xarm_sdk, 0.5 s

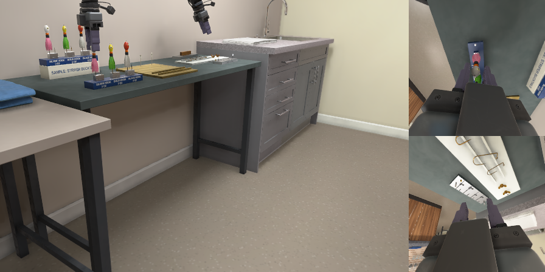R 261 -448 1002, -26 -31 -91, 77 -64 0, 45. L 322 457 971, 1 0 -100, 90 -44 1, 32. Base. Camera -564 1430 1099, 37 -86 -35, -91 -41 3
right.set_servo_cartesian([260.6, -448.2, 1002.3, -179.9, 24.0, 50.3])
right.set_gripper_position(407)
left.set_servo_cartesian([321.9, 456.7, 971.1, 179.6, 0.0, 64.1])
left.set_gripper_position(291)
base.move(0.0, 0.0, 0.0)

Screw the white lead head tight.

right.set_servo_cartesian([260.6, -448.1, 1002.3, -179.9, 24.1, 50.4])
left.set_servo_cartesian([321.9, 457.3, 971.2, 179.7, 0.0, 63.0])
left.set_gripper_position(0)
base.move(-0.1, 0.0, 0.0)
